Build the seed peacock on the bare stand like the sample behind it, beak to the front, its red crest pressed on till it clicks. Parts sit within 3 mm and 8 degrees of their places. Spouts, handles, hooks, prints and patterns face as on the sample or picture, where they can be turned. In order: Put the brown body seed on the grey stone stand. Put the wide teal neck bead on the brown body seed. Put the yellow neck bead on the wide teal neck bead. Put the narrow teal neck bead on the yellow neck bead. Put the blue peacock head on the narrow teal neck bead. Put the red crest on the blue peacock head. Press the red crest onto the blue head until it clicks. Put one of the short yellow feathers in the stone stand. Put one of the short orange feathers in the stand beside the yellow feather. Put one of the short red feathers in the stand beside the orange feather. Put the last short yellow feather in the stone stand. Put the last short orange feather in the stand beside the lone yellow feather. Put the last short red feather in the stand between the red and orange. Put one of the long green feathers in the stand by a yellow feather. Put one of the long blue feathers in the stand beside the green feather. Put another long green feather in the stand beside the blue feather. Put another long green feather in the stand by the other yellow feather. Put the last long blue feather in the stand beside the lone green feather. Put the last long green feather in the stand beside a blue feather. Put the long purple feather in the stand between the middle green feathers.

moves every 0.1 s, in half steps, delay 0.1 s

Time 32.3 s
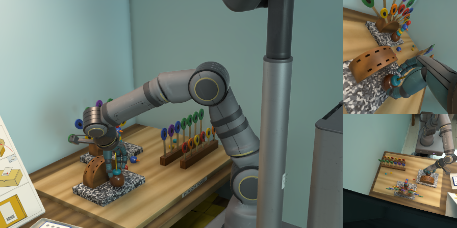C520 R455654558500600500535500594048t513509605i518569606m504569605e520579517

R500458502
R500444502
R500432502
R501428506
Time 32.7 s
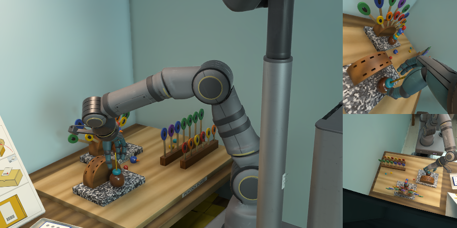C520 R455645558500600500535500594048t513509605i518569606m504569605e523578516

R500430514500502500500
R499442532500504500500
R502460557500504500500
R508482582500506500500
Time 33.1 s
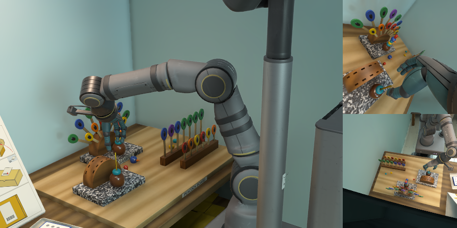C520 R455634563500600500537500593048t513509605i518569606m504569605e523578517

R518502602500508500500
R528518611500510500500
R536528612500510500500
R545536610500510500500
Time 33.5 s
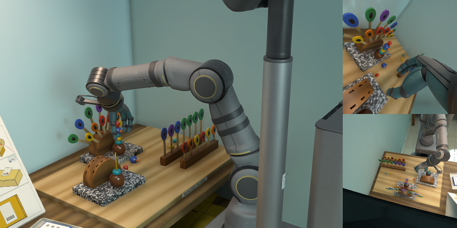C520 R460636582500600500542500591048t513509605i518569606m504569605e521580522

R551540606502510500500
R556544603502510500500
R558546599500510500500
R561546598500510500500
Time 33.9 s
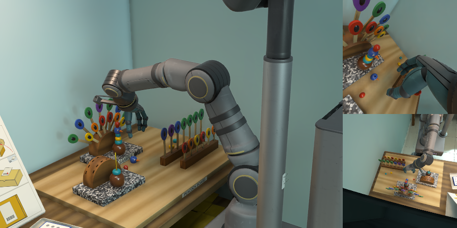C520 R470644601500600500548500588048t513509605i518569606m504569605e519582528

R565546596500510500500
R567544595502510500500
R569544593502512502500
R568542587502510502500e499520548
